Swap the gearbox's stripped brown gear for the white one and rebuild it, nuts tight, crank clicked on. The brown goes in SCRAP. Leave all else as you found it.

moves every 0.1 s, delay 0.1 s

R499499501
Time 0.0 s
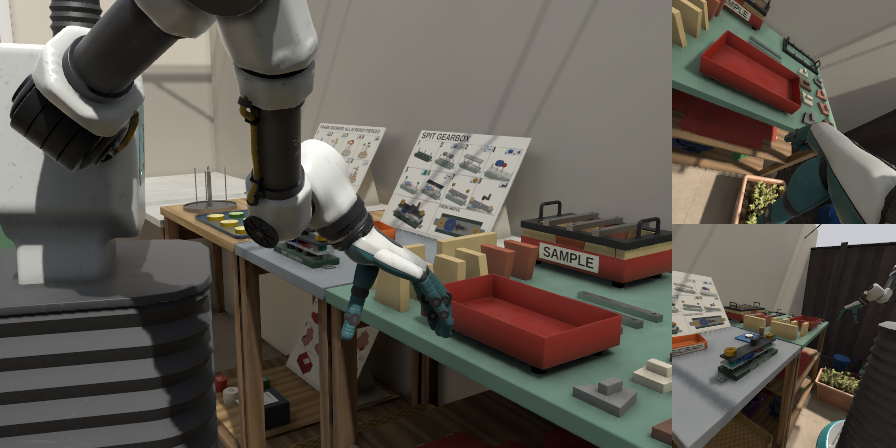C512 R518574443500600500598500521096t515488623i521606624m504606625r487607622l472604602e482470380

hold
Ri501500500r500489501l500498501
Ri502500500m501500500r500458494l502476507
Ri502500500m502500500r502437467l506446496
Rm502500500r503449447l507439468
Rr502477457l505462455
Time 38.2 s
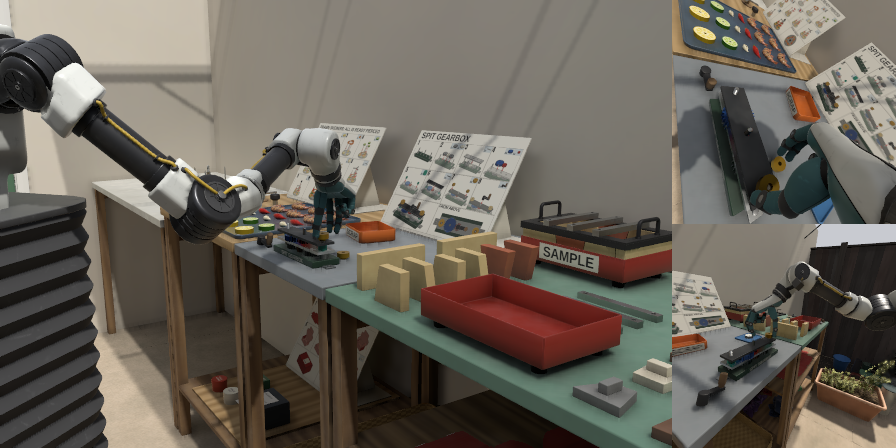C512 R495578608499600500530501596060t532501624i524576625m507576625r490540566l479539560e444549523

R482499517t480521500
R479499502t482528500
R486499486t485528498
R499498476t488520497
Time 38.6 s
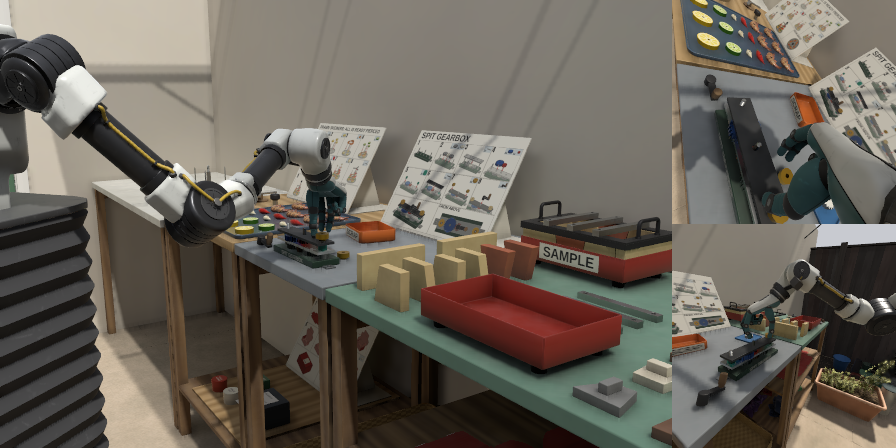C512 R490578612499600500530500595047t517514624i524576625m507576625r490540566l479539560e440552528

R511498478t490513497
R522498488t489505498
R527498500t485498499
R524498512t479495500
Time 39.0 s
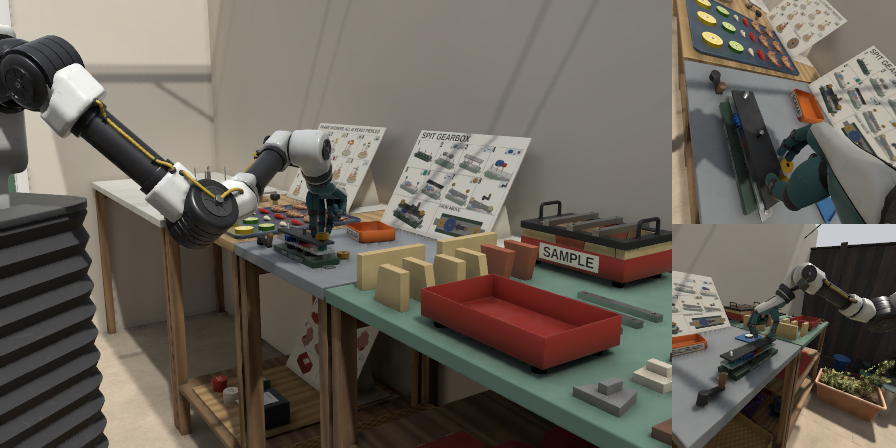C512 R491578607498600501529500596032t527529622i524576625m507576625r490540566l479539560e443551519

R515498519t472496500
R501498518t467497499
R484499509t477490499
R475497495t505493501
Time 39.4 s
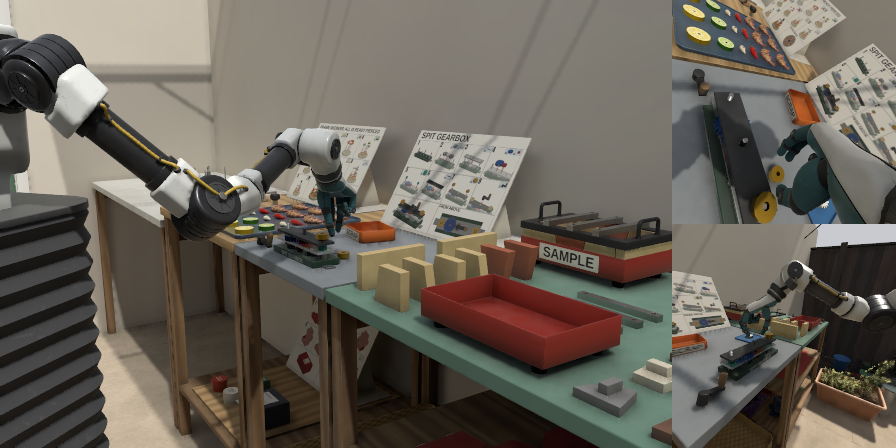C512 R495578613499600500530500595037t502524622i524576625m507576625r490540566l479539560e442550529

R479496482t514495502
R492498475t519491503
R506500475t517481505
R519502484t510476505
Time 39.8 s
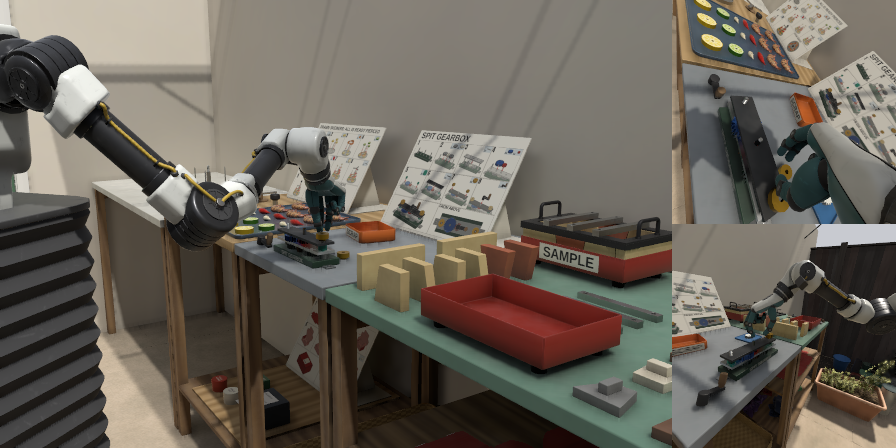C512 R490576609501600501528499596025t515536620i524576625m507576625r490540566l479539560e441552522

R524505497t503471505
R519505511t495468504
R508506517t489468503
R492507517t484472502
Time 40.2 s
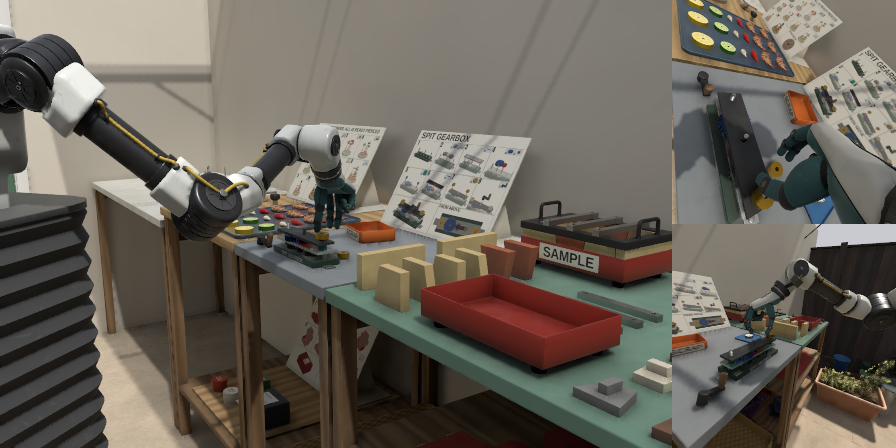C512 R496575611499600501529499596040t536521623i524576625m507576625r490540566l479539560e444549524

R481507508t482479501
R478504492t481486500
R483500478t484494499
R496498473t483501498
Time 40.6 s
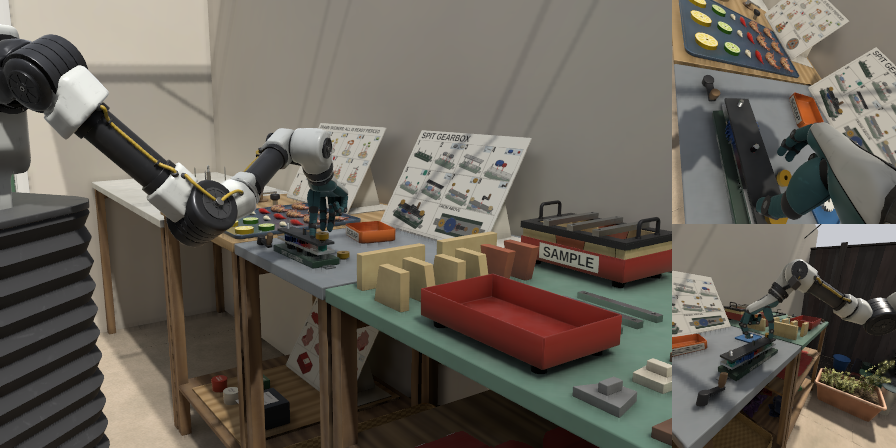C512 R490578612499600500530500595061t519500625i524576625m507576625r490540566l479539560e440552528

R509498478t495513500
R520498491t502516500
R521499505t506513501
R514498518t505508500
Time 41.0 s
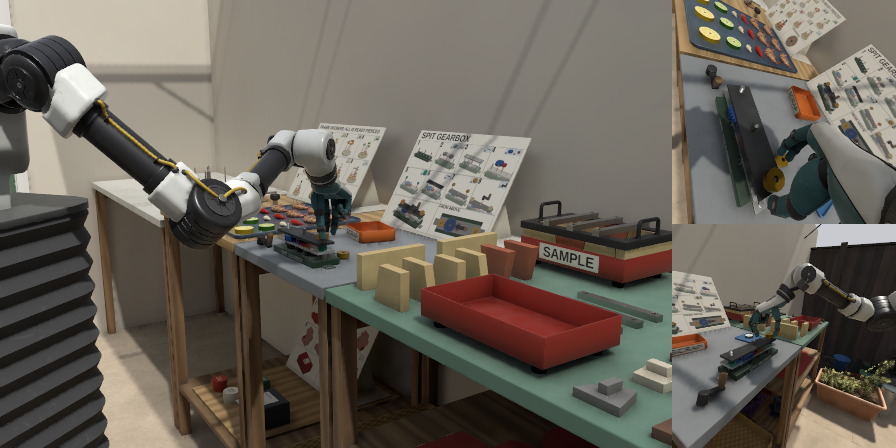C512 R493578605500600500529500596051t510510624i524576625m507576625r490540566l479539560e444550518

R504498524500503500500
R493498522500512500500t503507500
R487498516500521500500t506508500
R483498511500527500500t509506500
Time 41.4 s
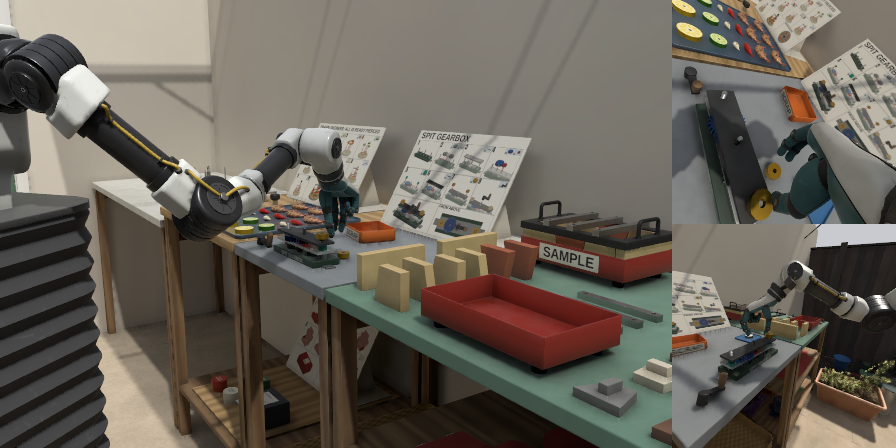C512 R497578612500600500534500594046t508515624i524576625m507576625r490540566l479539560e442550529

R485499507500525499500t510500501
R491498504500516499500t503498500
R497499501500507499500t499497500
R500499500500502500500t497497500
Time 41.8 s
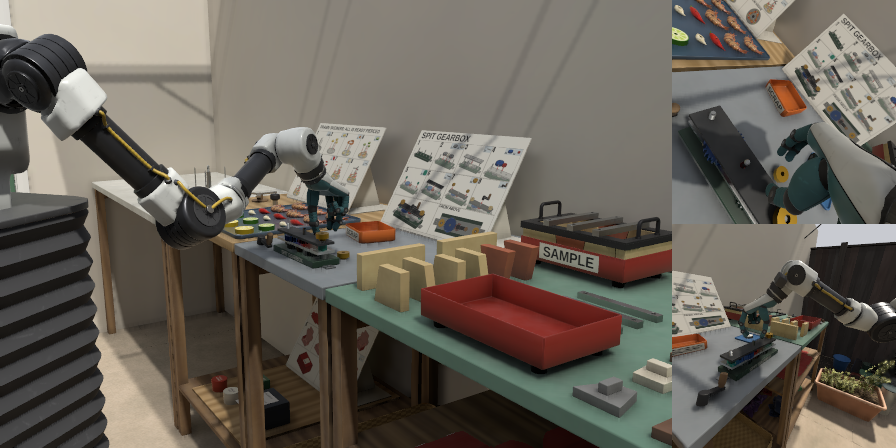C512 R492577615500600500559500580041t518520624i524576625m507576625r490540566l479539560e434555534

hold
hold
R495497493500509500500
R491497484500521500500
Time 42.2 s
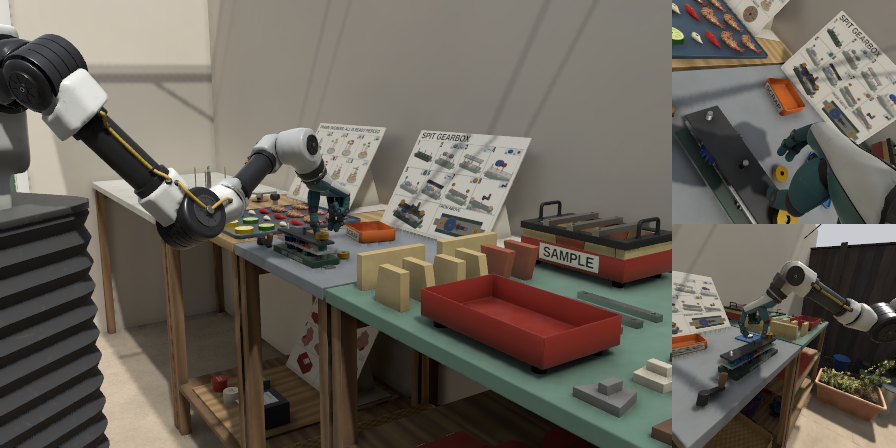C512 R493578615500600500561500579043t515518624i524576625m507576625r490540566l479539560e434555535

R490499476500533500500
R492498472500539500500t500502500i500498500m500498500
R497499474500538500500t500504500l500500499
R501499478499534500500t500501500m500499500l500501500
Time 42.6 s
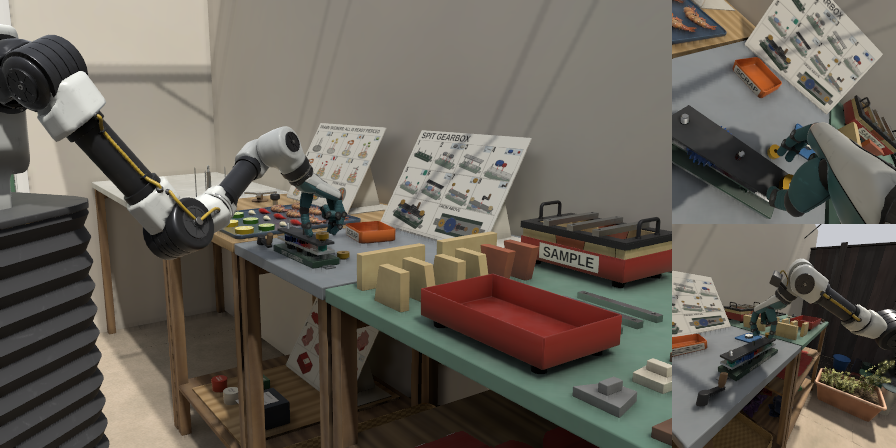C512 R490578608500600500585500553043t515518624i524576625m507575625r490540566l479539560e429559533

R503498486499523500500t500505500i500495500m500495500
R501497494499512500500i500495500
Ri500495500m500495500
R498499499t500504500i500495500m500495500l500499500
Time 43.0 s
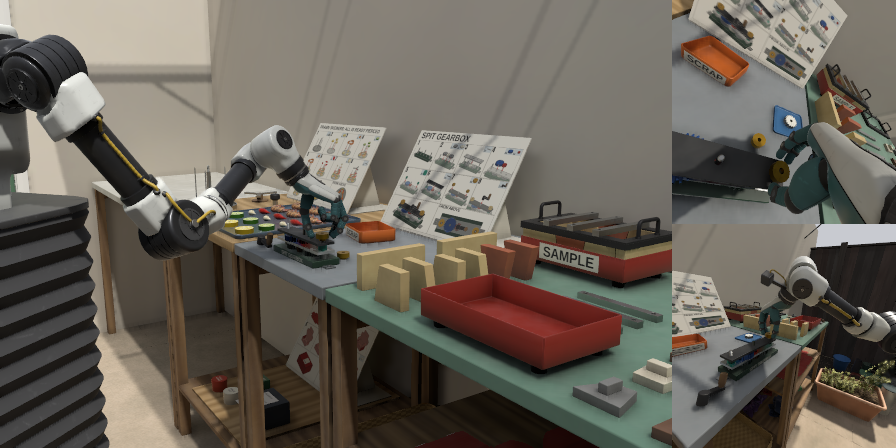C512 R491578602500600500597500522032t515523624i524570625m507570625r490540566l478540560e426560534

R498499499500494500500t500504500i500495500m500495500
R499499500500486500500t500504500i500495500m500495500
R499498499500475500500t500504500i500494500m499500500
R499498500500466500500t499502499i500498499m500499499
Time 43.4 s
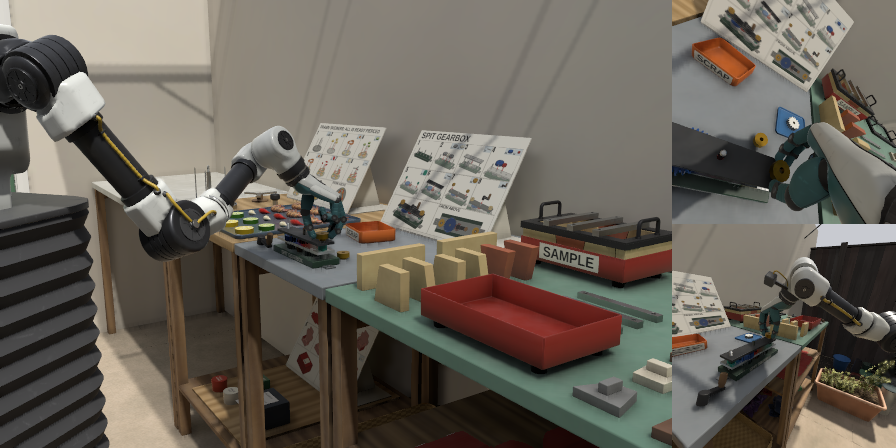C512 R491578602500600500595501533024t516526625i524565626m506565625r490540566l478539560e427560533

R499498499501459499500t500509498i499497499m500496499r500500498l501501498
R499498499501457500500t500515496i498494498m500493498r500500497
R499497499501462500500t500518495i499492498m500493498r500500497l501501497
R499496500501471500500i499491497m500492497r500500497
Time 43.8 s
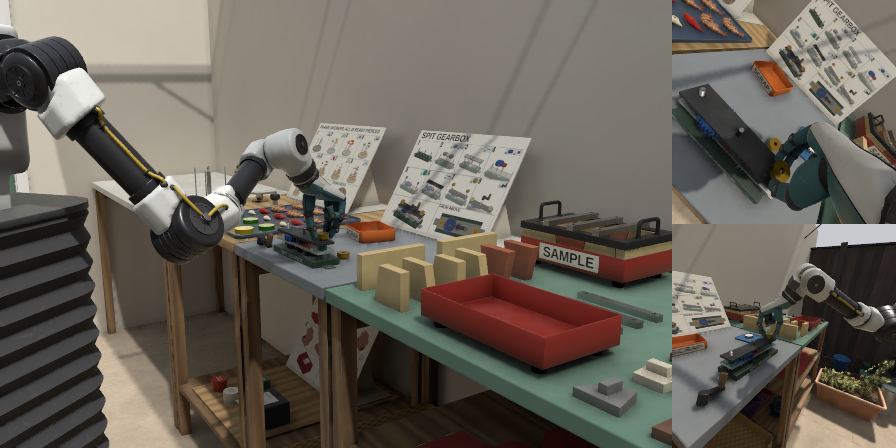C512 R491578602500600500571500570023t517527624i524564625m506565625r490540564l479539558e435557520

R499495500501482500500m500491497r500500497l501500498
R499494500500491500500r500500497l500500498
Rr500500497l500500498
R499494500
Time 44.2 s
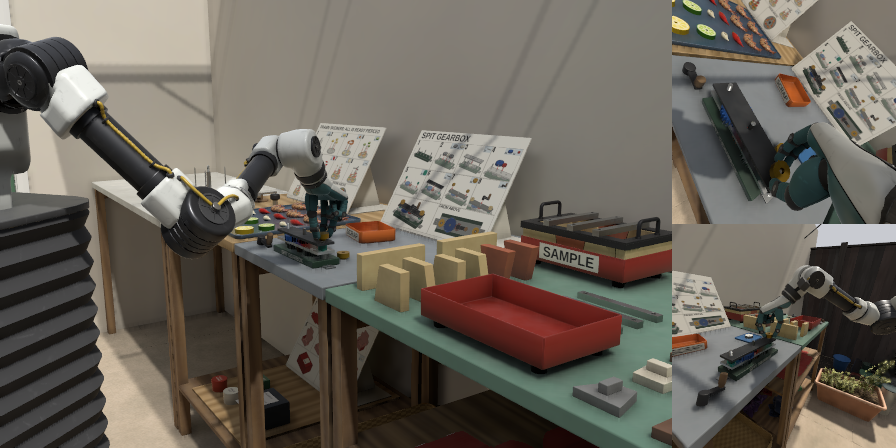C512 R491578602500600499549501587022t516528624i524564625m507565625r490540561l479540555e441553515

Rt499517495r500501497l500501498
hold
hold
R501496503t499511497i499495499m499494498l500500499
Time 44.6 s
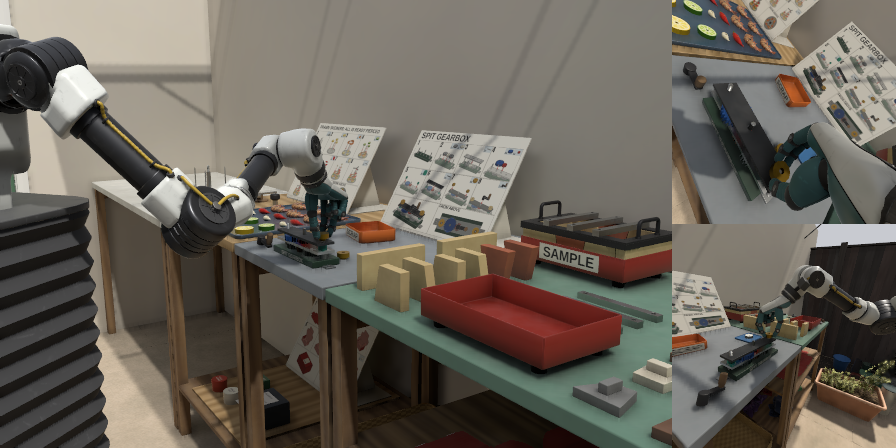C512 R491577602500600499549501587022t516528624i524564625m507565626r490541558l478541553e441553515

R504498506t500503500i500499500m500499500r500500501l500500501
R513499508t500499500i500502500m500502500
R522500510t500499499i500506500m501506500
R522501517t499500498i500509500m500509500r500500501l500499501
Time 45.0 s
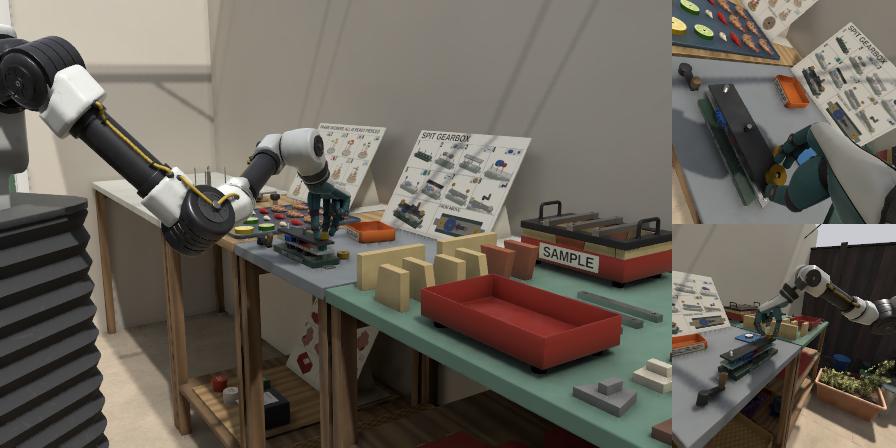C512 R494577604500600500549500587032t518518626i524564625m507565625r490541558l478541553e441553518

R513501525t498501498i500511500m500511500r500500503l501498503
R495500528t500504499r500500504l501499504
R480499523t504505499m500504500r500500504l500500504
R471499506t507504500r499501503
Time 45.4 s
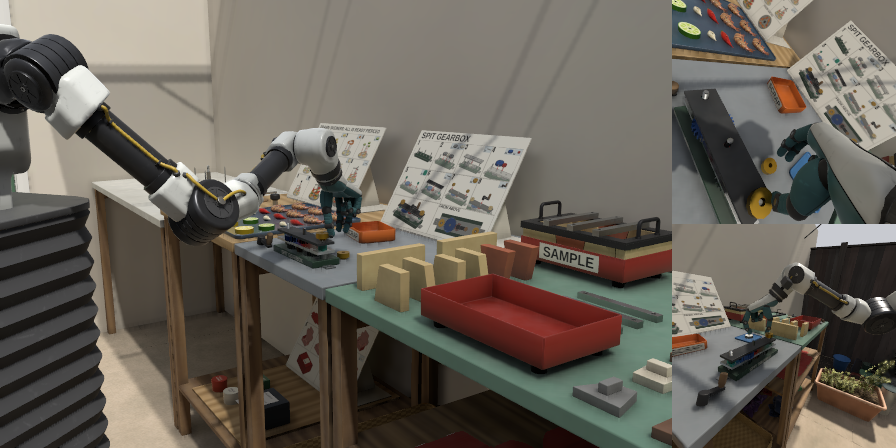C512 R499578610500600500548500587046t509514624i524574625m507575625r491541561l479539556e440551529

R472500488t510499501r500500502l500500502
R486501474t506496501r500500502
R503500472t502495501
R517500482t499496501r500499501
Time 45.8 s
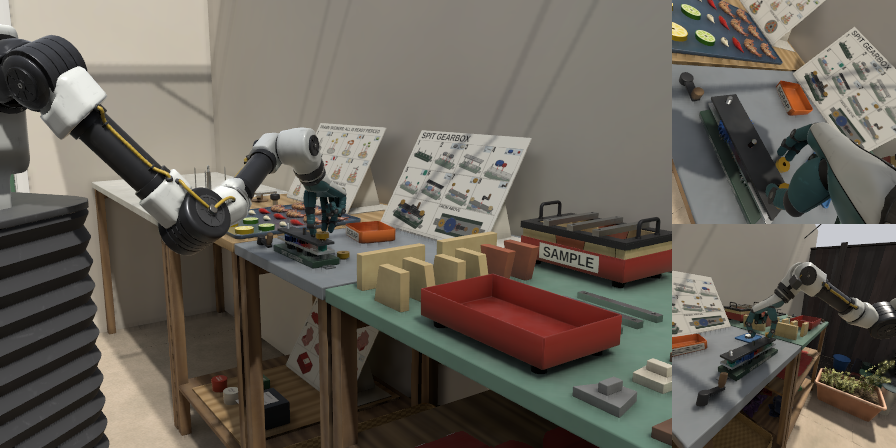C512 R490577609500600500548500587042t518520624i524576625m507576625r490541565l478539559e438555524

R523500495t496498501
R519500512t495502500
R510499523t497506500
R493499527t500507500
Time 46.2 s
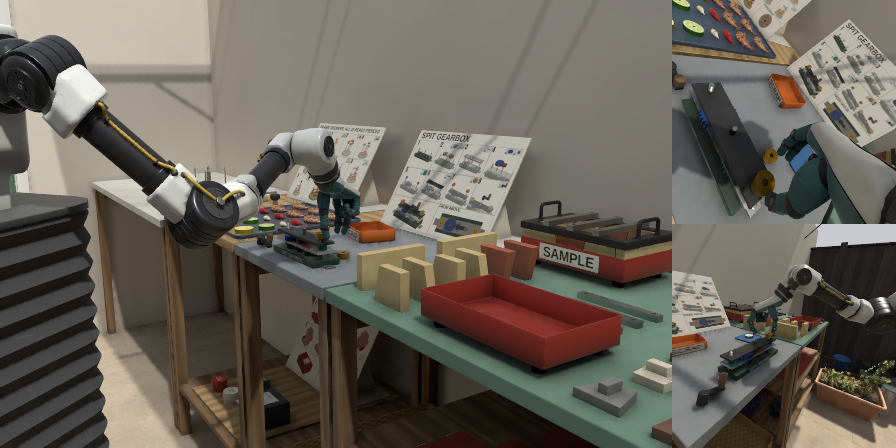C512 R498577605500600500549500587050t515511625i524576625m507576625r490540566l479539559e442551522

R480499523t504507500
R472500506t507503500
R475500487t507497500
R488499474t502497500
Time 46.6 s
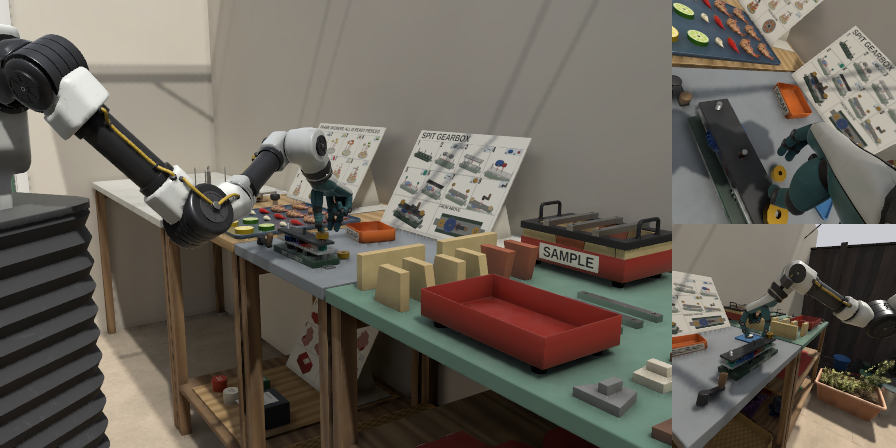C512 R492577613500600500548500588041t515521624i524576625m507576625r490540566l479539559e437553531

R504499474
R517499483t498497500
R524499496t496499500
R520499512t496502500
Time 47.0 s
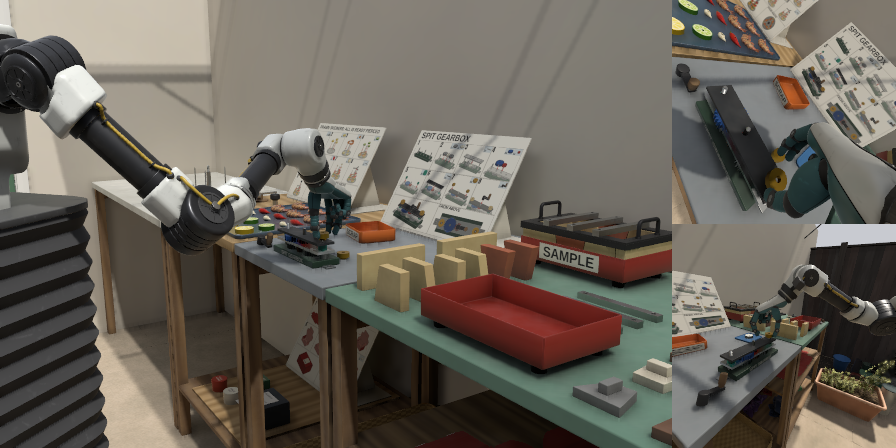C512 R494577604500600500549500587048t517514624i524576625m507576625r490540566l479539559e440553520

R511499523500501500500t498504500
R498499525500508500500t500505500
R490498520501515500500t504505500
R485498514501521500500t507503501
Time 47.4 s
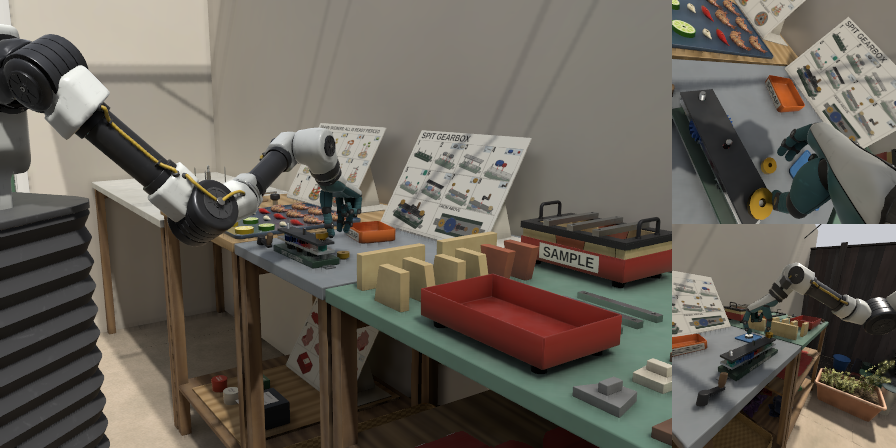C512 R499578611500600499553501585043t509519624i524576625m507576625r490540566l479539559e440552529

R486498510500521499500t506499501
R490498506500515499500t502499500
R496499503t500499500
hold
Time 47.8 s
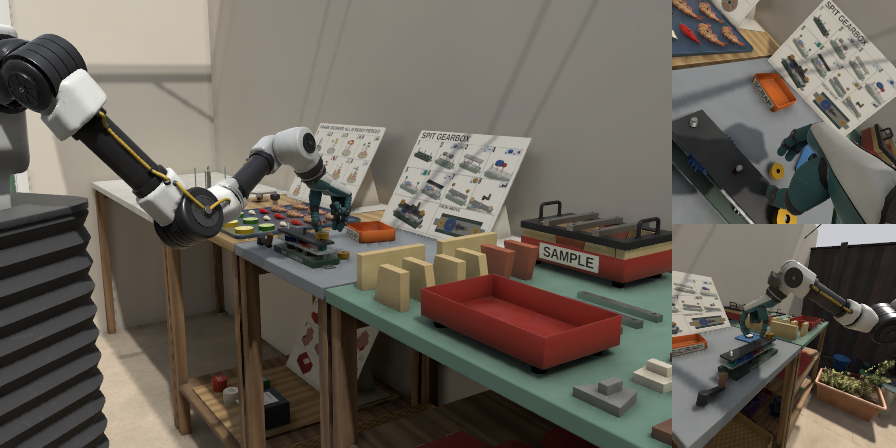C512 R494577615500600500570500571043t516519625i524576625m507576625r490540566l479539559e432555536

Rt499499500
hold
R495497495500505500500
R489497488500515500500
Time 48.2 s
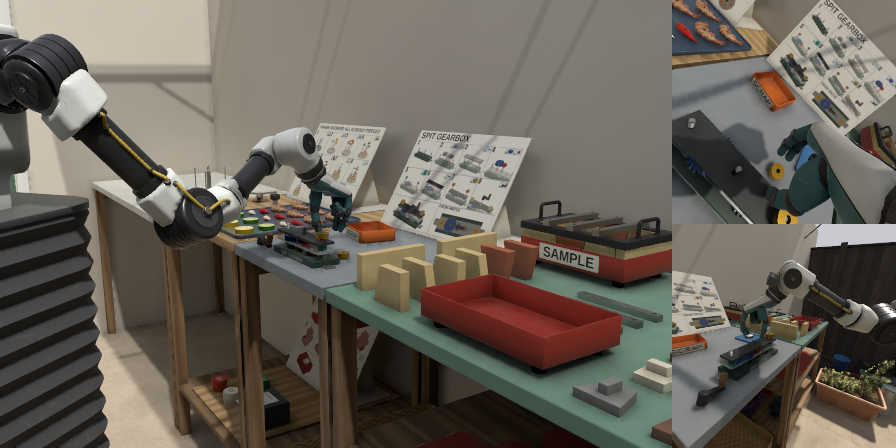C512 R495578615500600500571500570044t515518625i524576625m507576625r490540566l479539559e432556537

R486498479500525500500
R487499473500531500500
R493499473500530500500t500503499i500499500m500499499
R498499477499528501500t500509499i499497500m499496499r500501499l500500499
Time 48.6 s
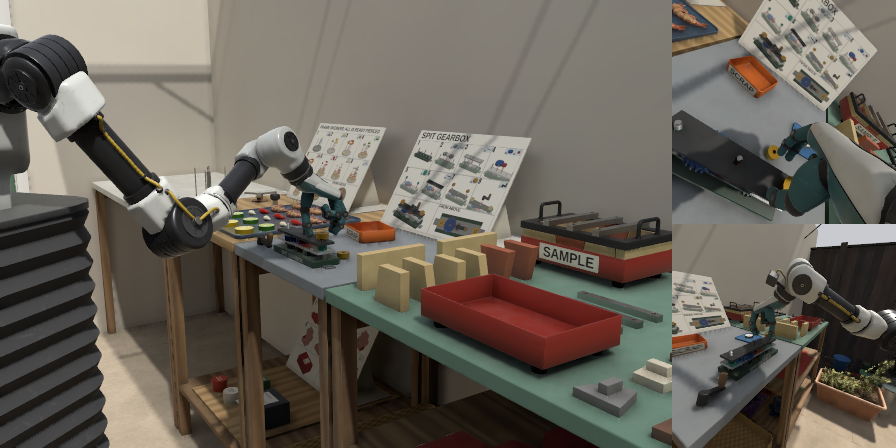C512 R491577607500600501590499544044t515518624i524576625m507576625r490540566l479539559e428559534

R501499484499521501500t500505500i500496500m500495500r500500501l501500500
R501498492t500503501i500496501r500500501
Rt500502501i500496501m500496501l500500501
R499499499t500503500i500495500m500496500
